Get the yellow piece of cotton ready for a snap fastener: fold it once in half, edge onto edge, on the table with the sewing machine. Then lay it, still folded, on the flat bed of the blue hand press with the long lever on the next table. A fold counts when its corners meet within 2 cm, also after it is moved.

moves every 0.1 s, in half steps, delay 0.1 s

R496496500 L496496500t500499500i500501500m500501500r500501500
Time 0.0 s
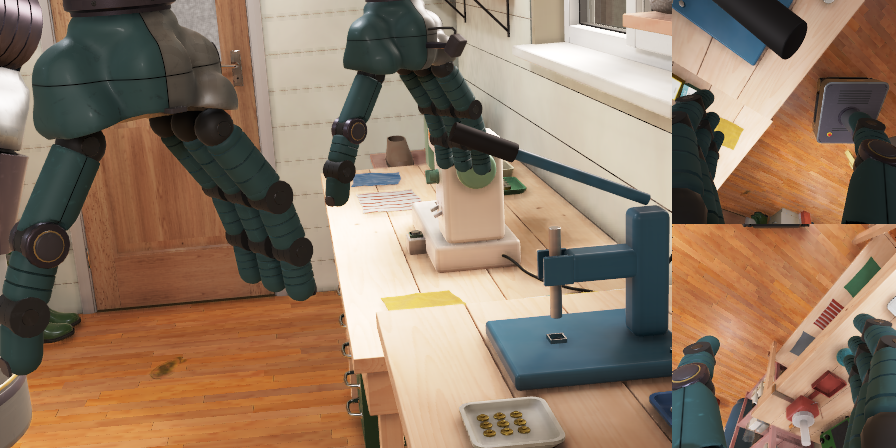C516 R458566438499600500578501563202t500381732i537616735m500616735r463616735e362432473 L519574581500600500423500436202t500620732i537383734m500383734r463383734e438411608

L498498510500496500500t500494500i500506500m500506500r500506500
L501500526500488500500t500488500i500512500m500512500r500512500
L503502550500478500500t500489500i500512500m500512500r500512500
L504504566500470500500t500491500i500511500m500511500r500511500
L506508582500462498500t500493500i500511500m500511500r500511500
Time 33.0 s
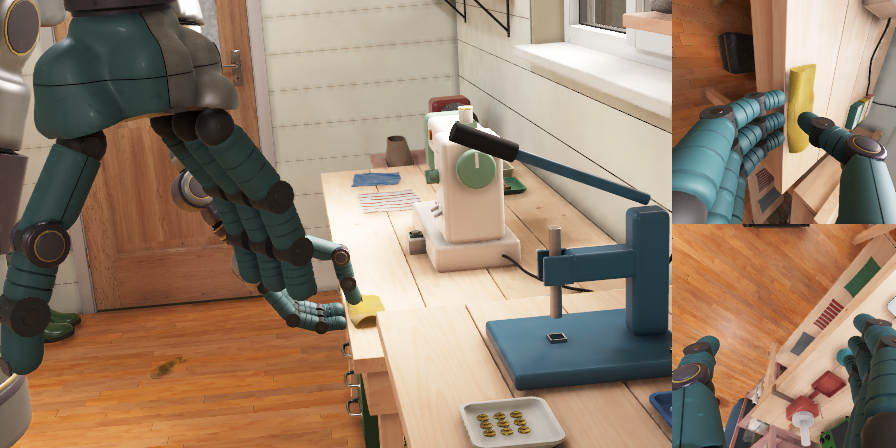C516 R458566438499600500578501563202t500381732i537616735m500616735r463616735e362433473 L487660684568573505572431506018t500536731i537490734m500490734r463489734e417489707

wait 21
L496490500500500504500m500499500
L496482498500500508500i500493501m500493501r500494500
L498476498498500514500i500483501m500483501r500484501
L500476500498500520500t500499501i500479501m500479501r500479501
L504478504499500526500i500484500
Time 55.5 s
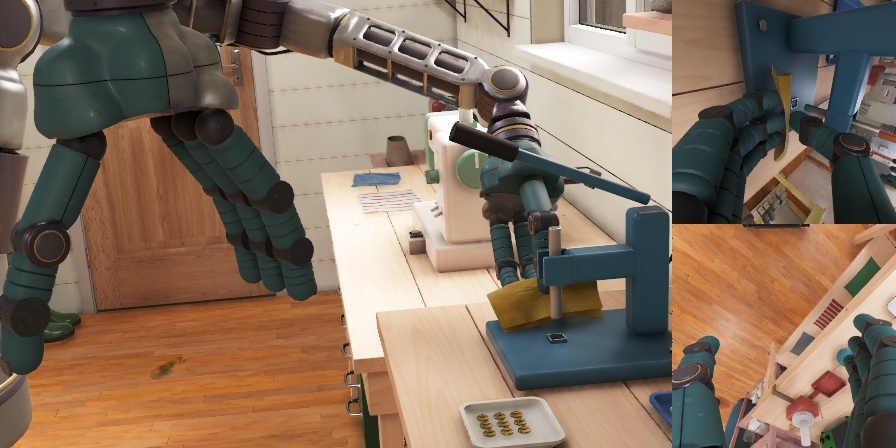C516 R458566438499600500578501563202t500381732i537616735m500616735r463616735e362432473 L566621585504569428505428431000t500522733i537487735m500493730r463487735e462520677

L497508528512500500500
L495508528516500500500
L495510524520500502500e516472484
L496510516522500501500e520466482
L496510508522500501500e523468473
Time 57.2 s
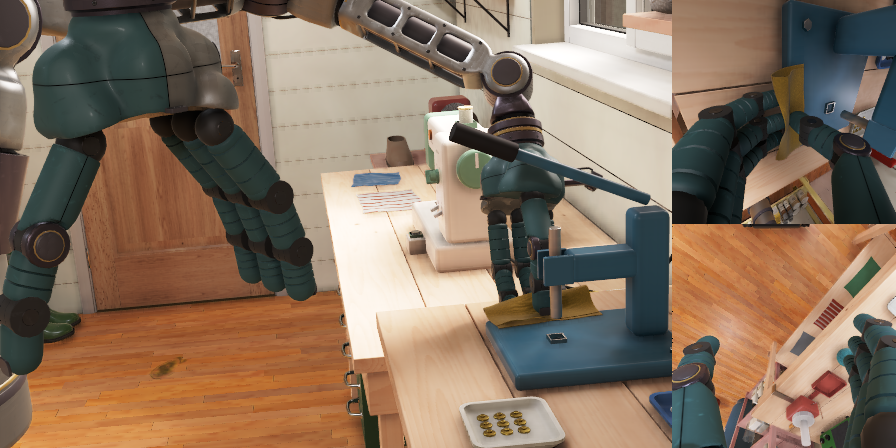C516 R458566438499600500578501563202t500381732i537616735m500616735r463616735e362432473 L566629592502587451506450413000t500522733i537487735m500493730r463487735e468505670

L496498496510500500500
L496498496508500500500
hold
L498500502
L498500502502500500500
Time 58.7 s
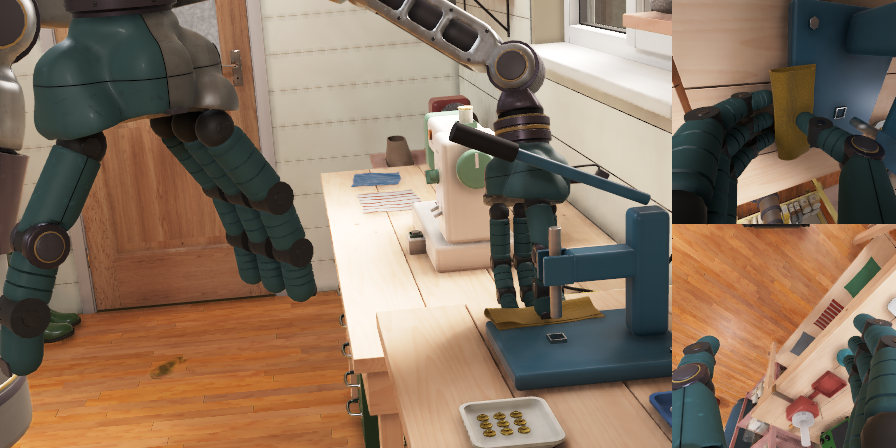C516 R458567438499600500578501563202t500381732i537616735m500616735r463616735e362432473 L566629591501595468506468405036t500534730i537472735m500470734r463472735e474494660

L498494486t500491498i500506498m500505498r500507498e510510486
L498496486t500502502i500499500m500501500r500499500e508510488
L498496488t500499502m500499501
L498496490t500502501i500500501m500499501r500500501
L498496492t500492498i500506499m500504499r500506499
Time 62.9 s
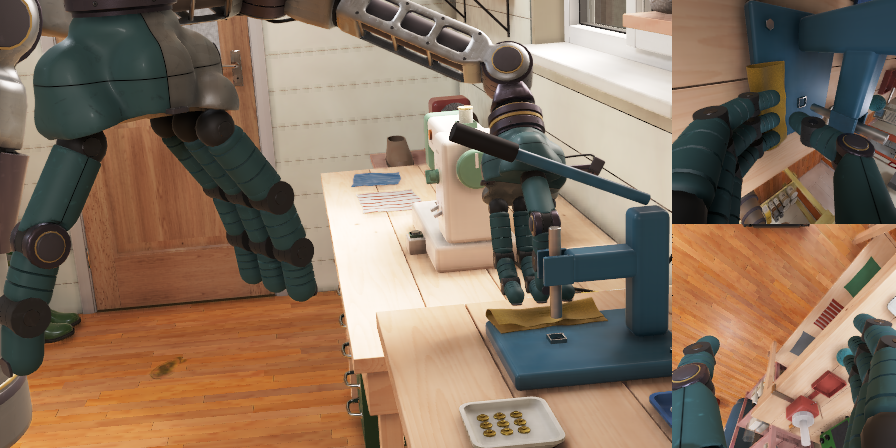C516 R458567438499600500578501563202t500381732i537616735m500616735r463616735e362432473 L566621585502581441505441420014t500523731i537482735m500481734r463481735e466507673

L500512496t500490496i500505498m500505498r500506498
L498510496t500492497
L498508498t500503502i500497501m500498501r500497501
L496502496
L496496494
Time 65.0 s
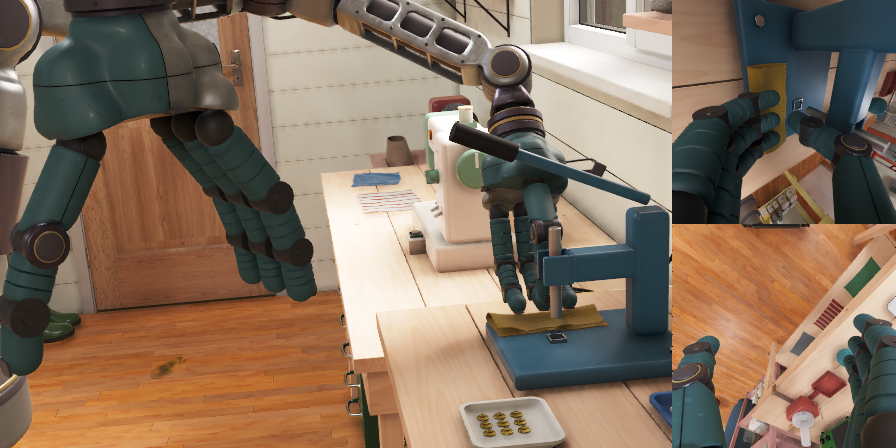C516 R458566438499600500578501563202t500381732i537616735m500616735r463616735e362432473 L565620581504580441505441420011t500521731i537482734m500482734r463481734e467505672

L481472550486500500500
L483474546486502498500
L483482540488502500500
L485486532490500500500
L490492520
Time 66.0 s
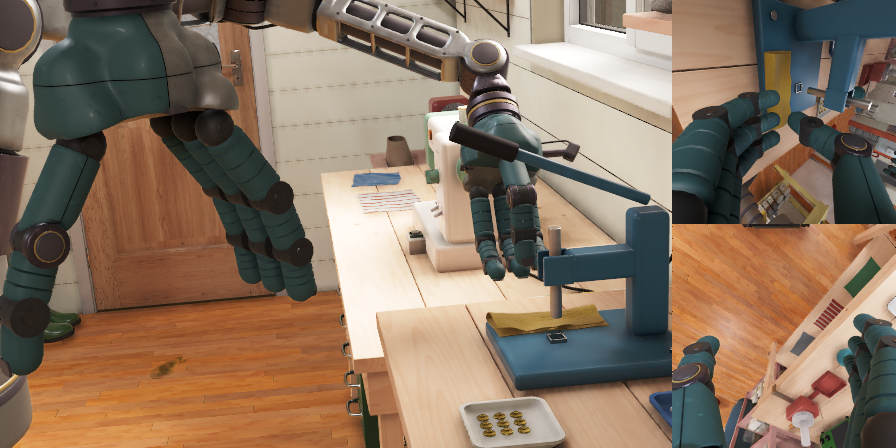C516 R458566438499600500578501563202t500381732i537616735m500616735r463616735e362433473 L560613594504572431505431428011t500521731i537481734m500482734r463481734e456510684

L488480520t500509500i500491500m500491500r500491500e490498508
L485470532t500514500i500486500m500486500r500486500e484494514
L481464536t500517500i500483500m500483500r500483500e484488514
L479462543t500519500i500482500m500482500r500482500e480484516
L477460541t500519500i500482500m500482500r500482500e478482517
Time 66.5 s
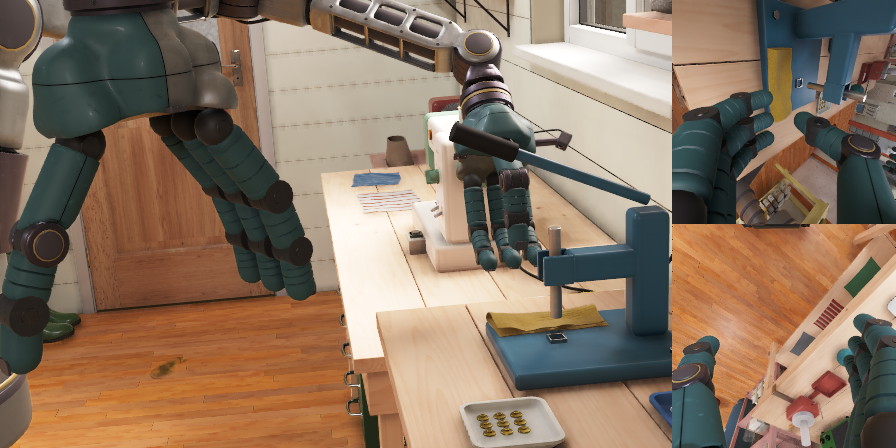C516 R458566438499600500578501563202t500381732i537616735m500616735r463616735e362432473 L558608600504572431504431428037t500533732i537468734m500468734r463468734e453506687

L479460537t500517500i500484500m500484500r500485500e480484514
L481464530i500490500m500490500r500490500e486490510
L485468524
L486474520
L488480514
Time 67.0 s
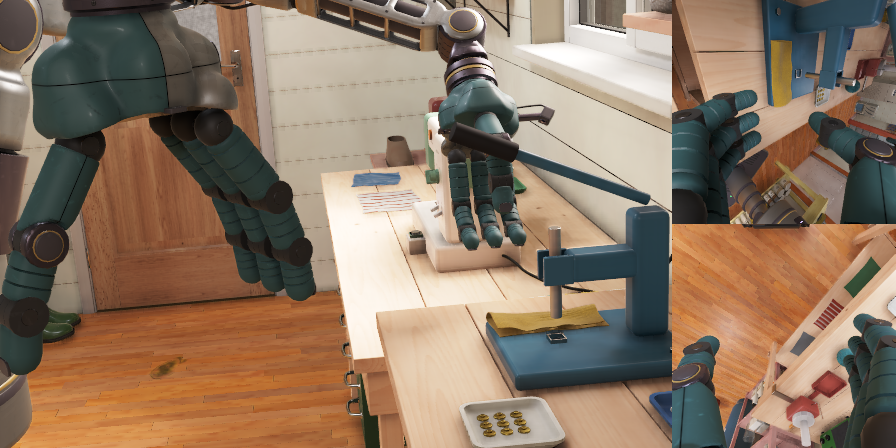C516 R458566438499600500578501563202t500381732i537616735m500616735r463616735e362433473 L553600608504572431504431428079t500555732i537448735m500448734r463448734e446500692

L490484510
hold
hold
hold
hold
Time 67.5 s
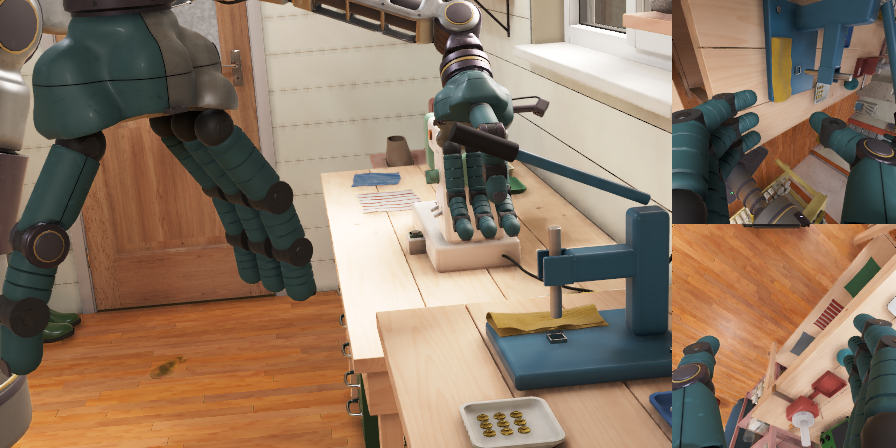C516 R458566438499600500578501563202t500381732i537616735m500616735r463616735e362433473 L552597611504572431504431428080t500555732i537447735m500447734r463447734e444499693

hold
hold
hold
hold
hold
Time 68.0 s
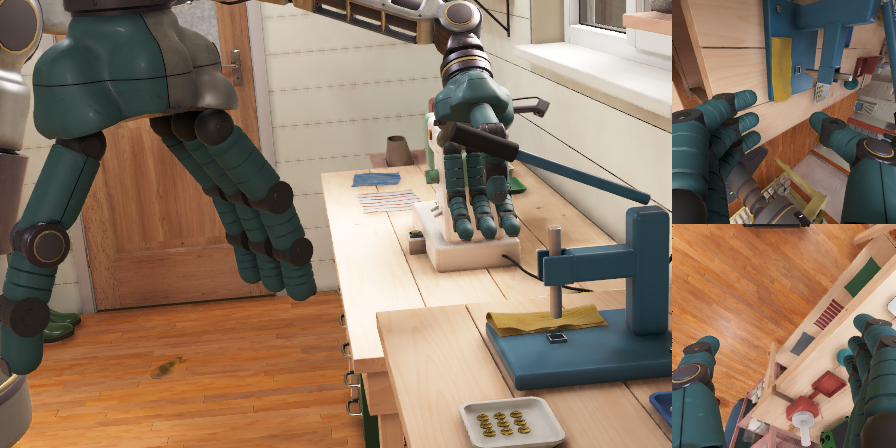C516 R458566438499600500578501563202t500381732i537616735m500616735r463616735e362432473 L552597611504572431504431428080t500555732i537447735m500447734r463447734e445499693

hold
hold
hold
hold
hold
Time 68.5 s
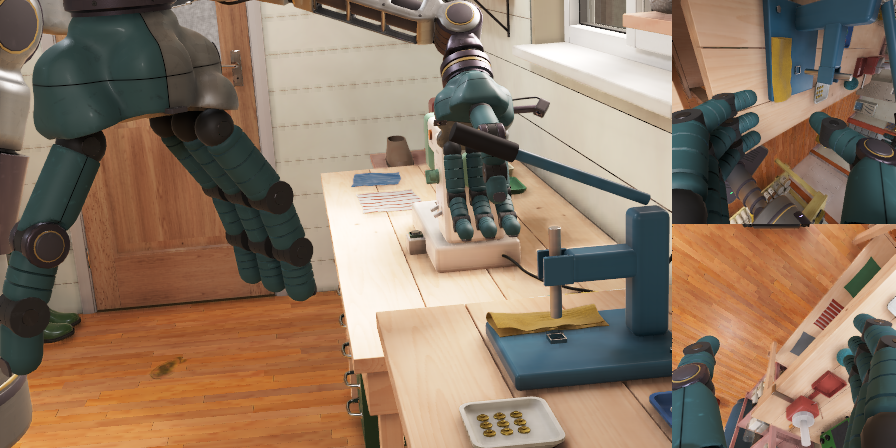C516 R458566438499600500578501563202t500381732i537616735m500616735r463616735e362432473 L552597611504572431504431428080t500555732i537447735m500447734r463447734e445499693

done
